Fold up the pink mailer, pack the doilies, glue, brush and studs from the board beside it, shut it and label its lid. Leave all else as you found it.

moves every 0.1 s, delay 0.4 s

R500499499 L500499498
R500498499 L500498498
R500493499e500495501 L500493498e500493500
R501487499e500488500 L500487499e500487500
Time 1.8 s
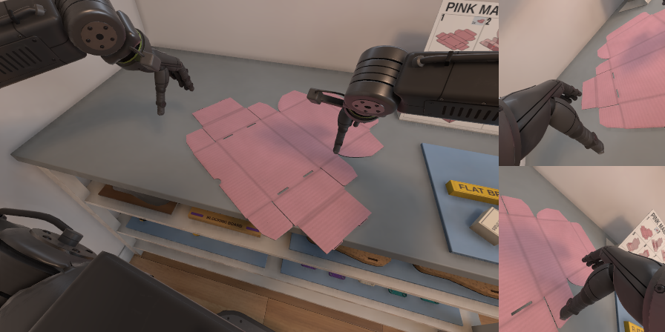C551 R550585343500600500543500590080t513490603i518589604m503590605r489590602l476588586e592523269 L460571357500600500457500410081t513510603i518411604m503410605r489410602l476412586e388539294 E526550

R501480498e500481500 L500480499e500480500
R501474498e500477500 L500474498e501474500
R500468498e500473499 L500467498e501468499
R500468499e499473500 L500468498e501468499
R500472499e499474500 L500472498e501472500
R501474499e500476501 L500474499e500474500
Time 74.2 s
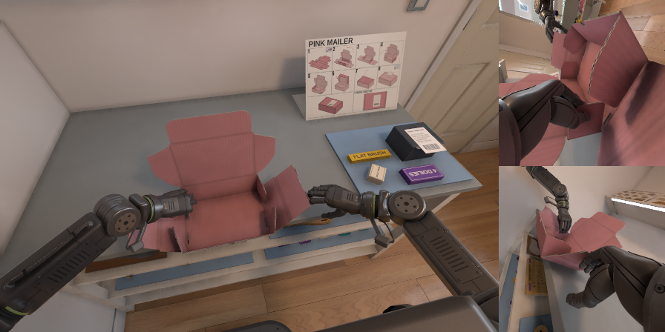C551 R542637324453585523423448536052t513507604i518572605m503572605r490572602l477573592e602608237 L455643330496583555402507483000t513466604i518456606m504457605r490458602l476460592e392603243 E489550

R467496486502513502500i500507498r500505500
R482497492i501505498l500501499
Ri501503498
hold
Rl500499501
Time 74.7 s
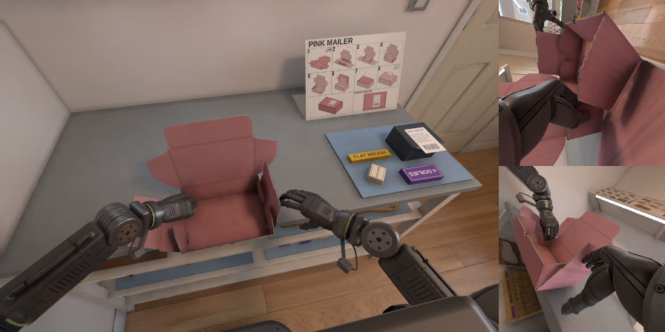C551 R525633318453581536437441550080t512493604i517588605m503585605r489584602l477585588e593612226 L455644329495579561402506483000t513466604i518456606m504457605r490459602l476460592e392603241 E489550

Ri502504499l500499501
hold
Ri502503499l500501500 L500502500501500500500
L500504499503500501500
R498501498t500498499i501502499m500502500r500502500l500503499 L500507498506500501500
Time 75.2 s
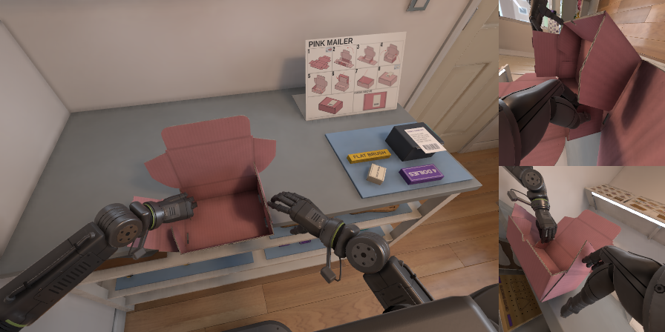C551 R521632317455580540441440553080t512492604i517587605m503586605r489587602l477586587e588615222 L455644329495579561402506483000t513466604i518456606m504457605r490459602l476460592e392603241 E489550

R486504492499505498500i501502499m500503500r500503500l500503498 L501510497509500501500i498521489m500505498r500503498
R475508486497511497500l500502499 L500510497510500501500
R470508485496513497500e436513466 L500508497507500501500
R472505489496513497500t500499500e443508473
R477504493496511496500e453505481
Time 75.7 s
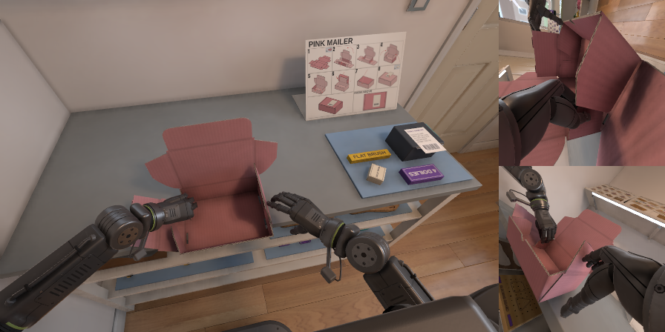C551 R520632316455580540441440553080t512491604i518590604m503587605r489588602l477587586e586615221 L455645329494577564402507483000t513466604i518456606m504457605r490459602l476460592e392604239 E489550

R480503497496510496500i503499500e460503487
R484503504497507497500i503497501e473505499
R487502511498504498500i503496501e487508511
R491502516499502499500i503495502e498511520
R493502519499501499500i502495502e503511525
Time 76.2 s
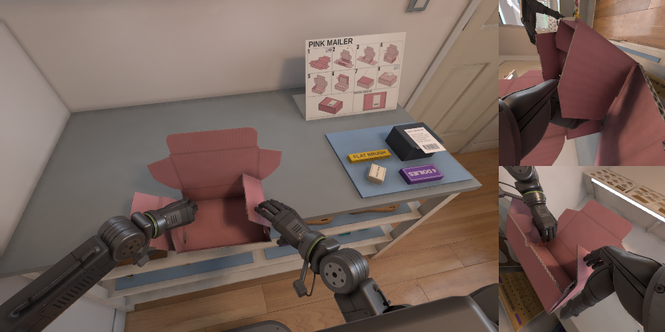C551 R511635312466583543449445566080t512489603i516592603m503589605r489590602l477588586e564619210 L456646329493571570402507484000t512466604i517456606m504457606r489458602l476460592e393606237 E489550

R493502520499501499500i501494502e505511526
R494501519499501499500t501502501i500494502e505509526
R495501514i499494501e504507519
hold
R499501503t500504501
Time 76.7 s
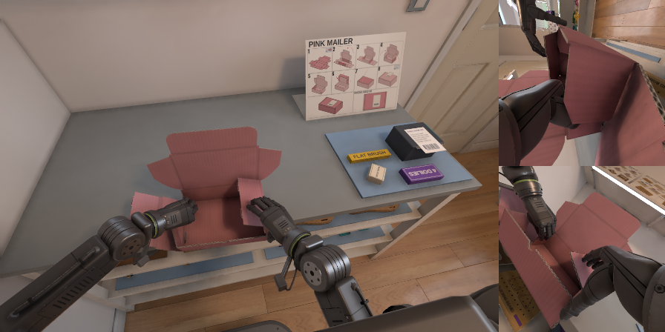C551 R506635316469585543451447570080t512488603i519587604m503589605r489590602l477588586e561621215 L456646329493571570402507484000t512466604i517456606m504457606r489458602l476460592e393606237 E489550

Rt500505502i499498501
Rt500506502i499498501
Ri499497501
R500500501499500499500t501506502
R500497500493500495500t501507502i499498500e500504512
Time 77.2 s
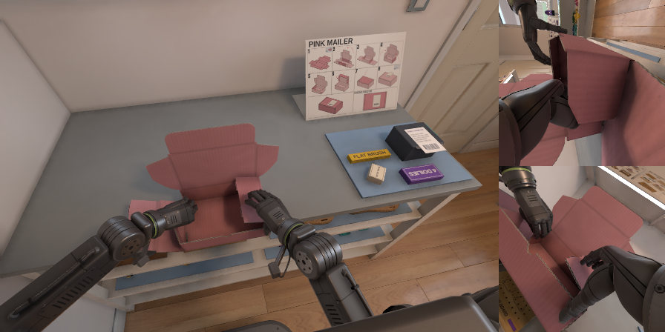C551 R505636321470585543452448570080t513487602i518581606m503589605r489590602l477588586e563624222 L455646329493571570402507483000t512466604i517456606m504457606r489458602l476460592e393606237 E489550

R500493500487500491500e504507527
R502490500482498488500e512509545
R503490501481496487500i500499500e519507558
R505492503484490487500t499503501e524503560
R506495504488485489500e527498557
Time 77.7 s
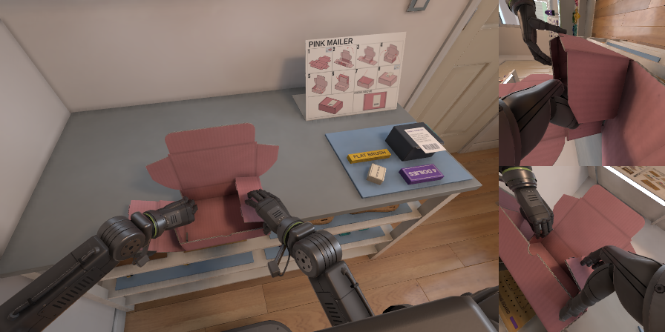C551 R505635320474589537449454573080t514490603i517580606m503589605r489590602l477588586e563625225 L455646329493571570402507483000t512466604i517456606m504457606r489458602l476460592e393606237 E489550

R506498506491480492500t498501500e533491554
R506501507493478493500t499497499i501498501e539485553
R507503508494477494500i501497501e543477555
R506505508494476493500i501495501m500499500r500498500l500499501e543471555
R506508509496476493500i501496501r500499500e540467552 L500504500
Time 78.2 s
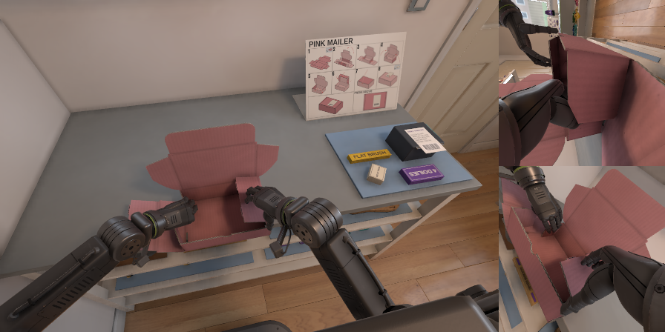C551 R506632320485597517436477573079t513494605i517582606m503589605r489590602l476588586e570626243 L456646329493571570402507483000t512466604i517456606m504457606r489458602l476460592e393606236 E489550

R506512509497476494500t500502501i501493502m500497500r500496500l500498501e530469543 L500502500498500500500
R505514510499476495500l500498501 L500501501497500499500
R504515510501476496500t500505501i500496501m500497500r500498500l500499500 L500499502496500499500t507471484i498522489m500506497
R503516510503475497500t500504501i499504499m501500500r500497500l500497502 L499498502
R503517509504476497500t500513503i499501500m500497501r500495500l500496502 L499498502497500499500
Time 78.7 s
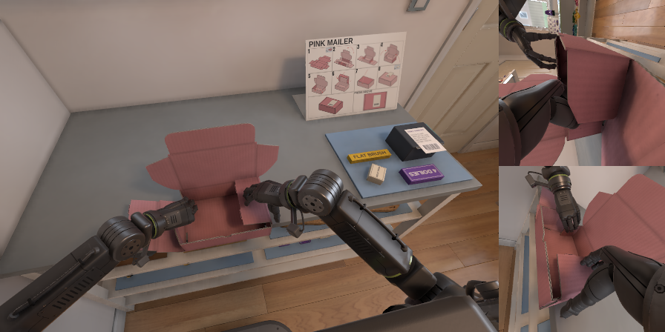C551 R508634323491599506413489549080t512491604i518581606m503588605r489589602l476587586e586618265 L455646329493571570402507483000t512466604i517456606m504457606r489458602l476460592e393606236 E489550

R503517509505476497500t500523502i499495501m500494501
R503516508505477497500t501524501i499491501m500493500r500497500
R503515507506479496500t500510500i499496501m500497500 L500500500
R504516506506481496500t500494500i500501500m500501500r500499500
R504516505506484495500t499486499i500502499m500503500
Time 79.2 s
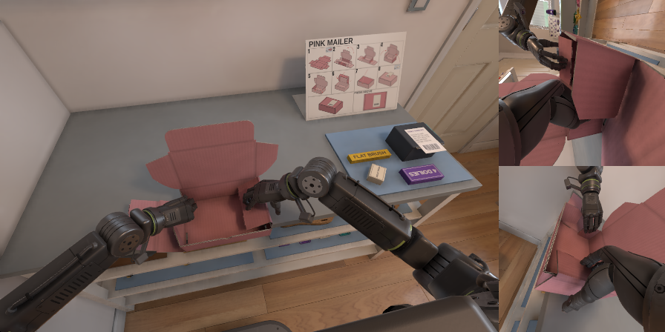C551 R509641327495600507401494516070t513500606i518581607m503585605r489583602l477582589e590610275 L455645329494574567402508483000t513466604i518456606m503457605r489458602l476460592e393605237 E489550

R503516505505487494500t500488499
R503516503504489494500r500499500
R502516503503491493500
R503516503502492494500
R502517504501494494500r500498501
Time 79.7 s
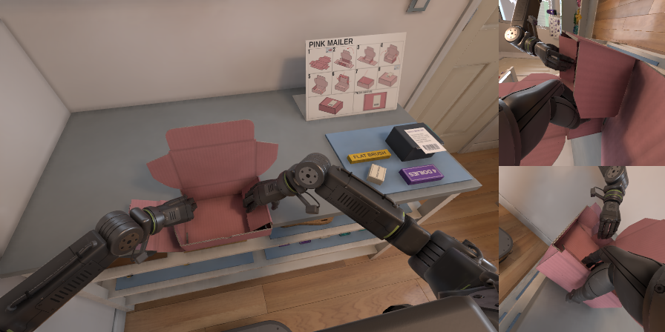C551 R510645331495599515401497485067t512506606i517586605m503585605r489581602l477581589e589608282 L455645329494575566402508483000t513466604i518456606m503457606r489458602l476460592e393605238 E489550

R503518503
R503515503
R503509501r500499500
Rt500501500
R501504499501500498500 L499501500500500500500
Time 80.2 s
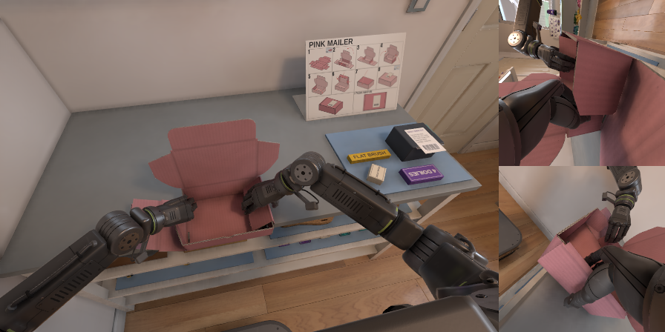C551 R510648332497598517403501475070t513503606i516586605m503585605r489582602l477581589e588608284 L455645329494575566402508483000t513466604i518457606m503456606r489456602l476460592e393605239 E489550

hold
R502503499505499501500r500499500
R503502498509499503500
R503501498512499505500
R504501498513499505500
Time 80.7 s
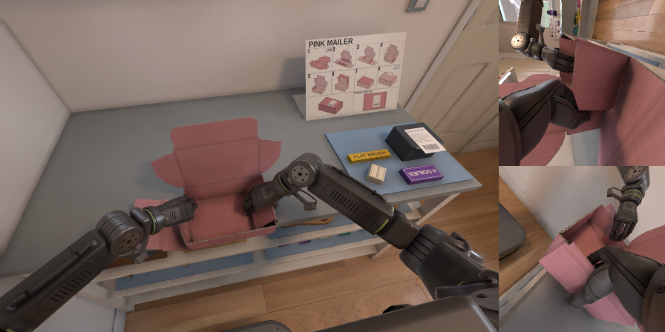C551 R510650333499598517403503474068t513503606i517585605m503584605r489580602l477581589e586608284 L455645329495575566402508483000t512466604i518457606m503456606r489456603l476460592e392604238 E489550

R504500498513499506500t501503500i501495501m500499500
R504500498513499506500t501504500
R504500498t501505501i501494502 Lt506471485i498520489m501507496r502508496
R502500498t501505501i500494502m500498501
R500501499499501497500t501507500i500491501m500496500r500498500l500498501
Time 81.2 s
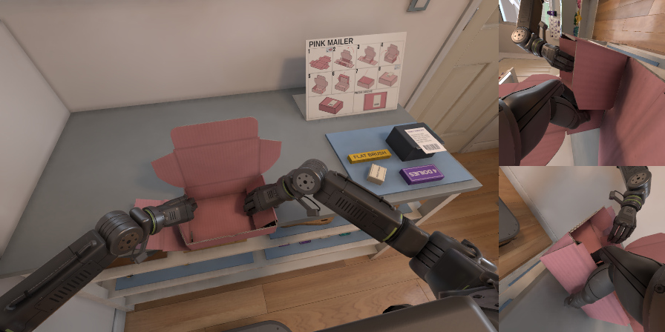C551 R510650332493595529404501473068t512503606i516585605m503583605r489579602l477581589e590608280 L456645329495575566402508484000t512466604i518457606m503456606r489456603l476460592e392604238 E489550

R499502499496503494500t500507499i500490501
R499502500496503494500t500506499i500489501m500497500 Lt508470484i498518491r501507496
R499501500t500505500i500489501r500498500
Rt500505500i500489501
R500501500t500506500i500488501m500499500
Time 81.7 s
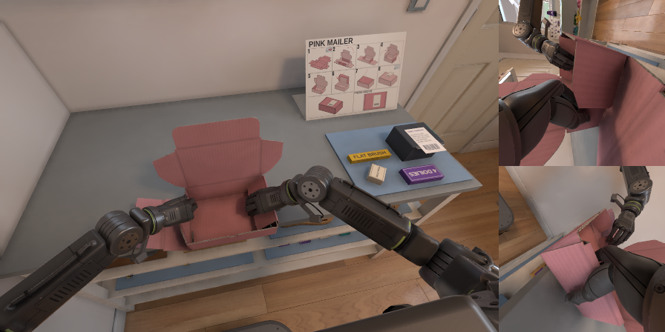C551 R510649332490593537404500473059t513510606i517583606m503580606r489578602l477580590e592608277 L455645329495575566402508484000t512467604i517458605m504456606r490455603l476460592e392604238 E489550

Rt500508500i500488501m500499500r501500500
Rt500508500i500487501m500498500
R501501500501500499500t500509500i500486501
R501500500504500501500
R502500499506499504500t500510499i500485501m500499500
R502500499507499505500t500511499i500484501m500499500r499499500
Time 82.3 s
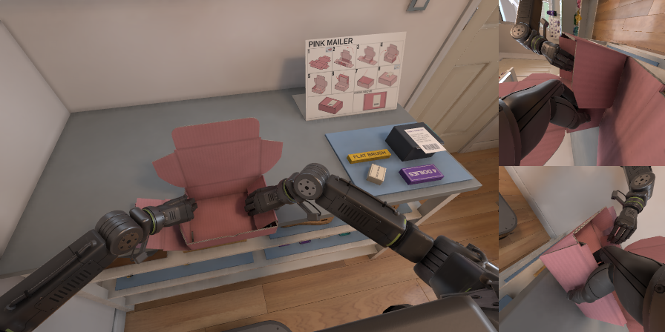C551 R510650332493594534403502474053t513514606i516582606m503577606r490577602l477579590e591608278 L455645329495575566402508483000t512467604i518458605m504456606r490455602l476460592e392604238 E489550

R502501499504499503500t500512498i500484501m500498500
R501502500499500499500t500513498i500484501
R501503501493501495500t500515498i500484501r500501500
R500503501490502492500t501526491i500472496m500487498r500496500l500496502
R499504501488502491500l500490502
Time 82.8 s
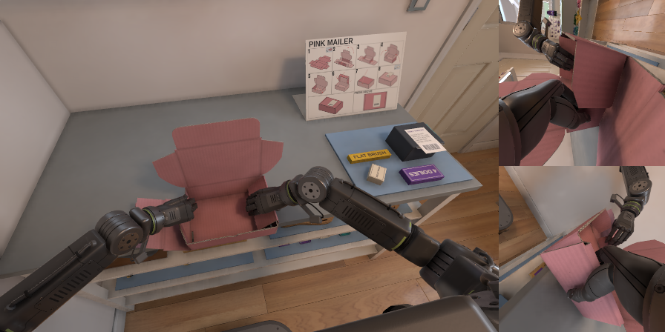C551 R510649332488592538404499472050t514515606i517581607m503576606r490576602l477579590e593608276 L455645329495575566402508483000t512467604i518458605m504456606r490455602l476460592e392604238 E489550

R498504501487502491500t502525491i501473495m500489498r500495500l500489501
R498503501489502492500t503525492i501481497m500493499r501494500
hold
R499502500496501497500m500497500r500495500l500498500
hold
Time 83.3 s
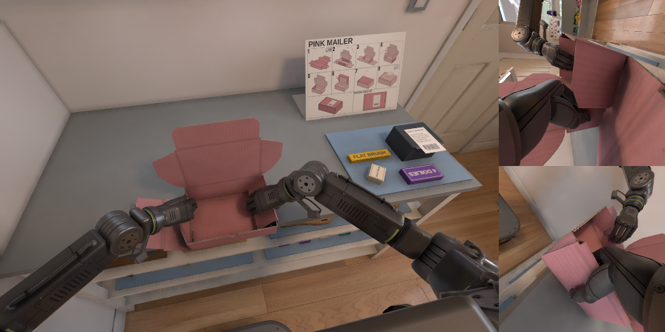C551 R511651332496596526404504474038t512518604i516571605m503567605r489575602l477570592e589608281 L455645329495575566402508483000t512467604i518458605m504456606r490455602l476460592e392604238 E489550

R499502499
Rt506524492m500497499r500495500l501499501
hold
Rt506524493l500498500 Lt509470484i498519490r501506497
R499502499500500499500
R500501498505499503500
